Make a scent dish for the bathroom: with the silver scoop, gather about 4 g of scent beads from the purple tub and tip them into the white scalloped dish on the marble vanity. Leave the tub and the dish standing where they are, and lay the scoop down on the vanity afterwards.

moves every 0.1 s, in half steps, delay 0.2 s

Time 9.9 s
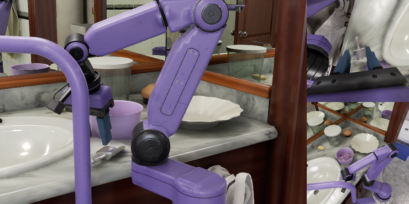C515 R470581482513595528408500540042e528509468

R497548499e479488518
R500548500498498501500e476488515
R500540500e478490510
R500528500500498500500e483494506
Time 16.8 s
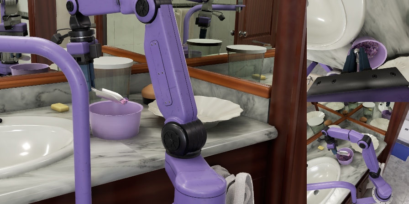C515 R457566539513599496530500595012e499509495

hold
hold
hold
R527500522
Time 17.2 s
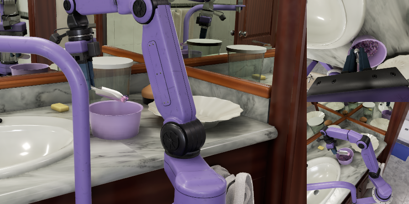C515 R457566539513599496530500595012e499509495

R554500545499502503500
R569496559500506506500
R575494563503508508500
R582496565508512518500
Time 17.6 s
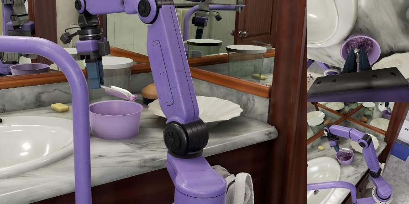C515 R467565548510599496532501595013e504509498

R584498564515516531500
R580496555518518538500
R576492541521518541500
R570488531524516545500
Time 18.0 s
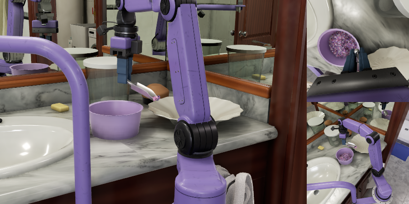C515 R485565561489599505543500590012e519507497

R569486522526516544500
R567486515525514542500
R560488509525510540500
R556492504526508538500
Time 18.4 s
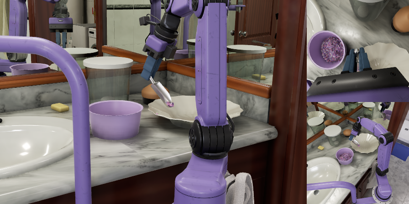C515 R500562566458587526553500585012e534504485

R553494501524508534500e544498463
R550494497521508531500
R545496495521506531500
R545498495521504529500
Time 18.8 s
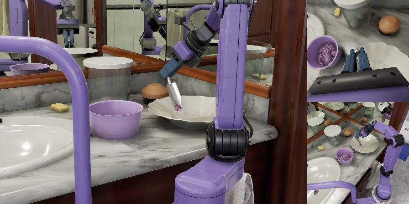C515 R513560567440567544559500581012e544504477

R545498497520502527500
R544498499519502525500
R543498502519500523500
R543498502518500521500
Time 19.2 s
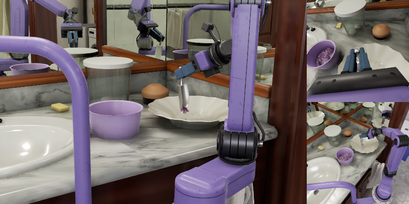C515 R523560566429545555561500579012e549504476

R543500502518500521500
R542502500518500521500
R541504496519500523500
R541500490523500528500
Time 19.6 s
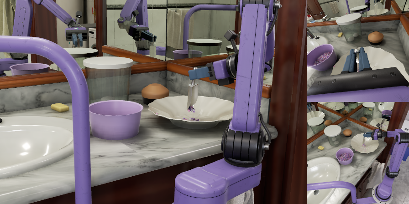C515 R533560566423524559561500579012e556506482

R542496486526500533500
R535496486523500530500
R525498487518500521500
R512498492511500513500
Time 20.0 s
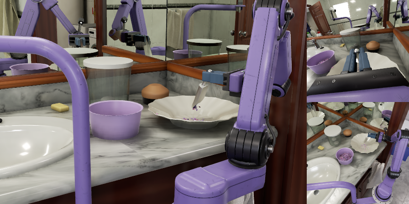C515 R542560563421495561562499579012e566510491

R499496496501498502500
R470484504481494475500
R443472512462490452500e433458411
R429470508458486440500
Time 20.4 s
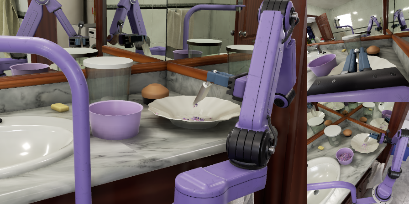C515 R540558563420498560560499580012e565509489

R427474498459482438500
R421482481465472436500
R413488458469456437500
R414496437475450439500
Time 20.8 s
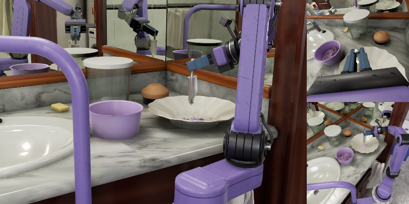C515 R524552562424552540546499589012e551504476

R424506421483450445500
R431512412489452451500
R439514403496454457500
R452514405498458465500
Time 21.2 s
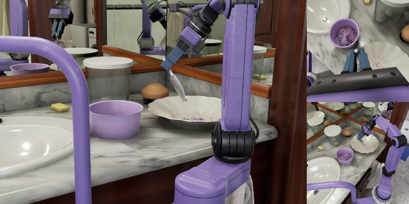C515 R506553545447585505509499600012e543504475

R467512416500464477500
R478508438500474487500
R489504470500488494500
hold
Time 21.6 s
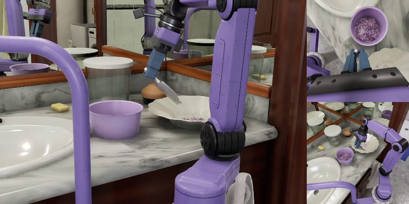C515 R497555527465593494482500598012e542504468

hold
hold
hold
hold
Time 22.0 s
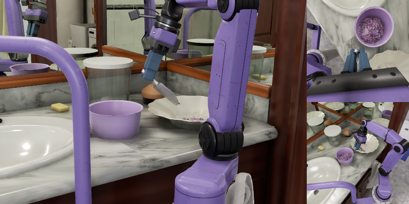C515 R497555526466594493480500598012e542504468

R471498508499504503500
R441496514498510505500
R431496515498512507500
R436496516501510508500
